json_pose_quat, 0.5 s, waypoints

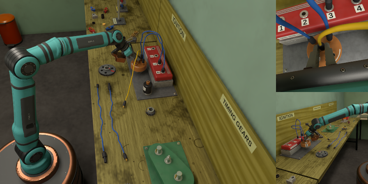R 777 380 959, 67 0 -74, 0 -100 1, 15. Camera 513 -836 1884, 16 69 -71, 98 -19 3
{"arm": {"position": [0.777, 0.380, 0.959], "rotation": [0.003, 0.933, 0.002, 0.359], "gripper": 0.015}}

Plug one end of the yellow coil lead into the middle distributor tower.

{"arm": {"position": [0.779, 0.380, 0.942], "rotation": [0.003, 0.938, 0.002, 0.347], "gripper": 0.000}}
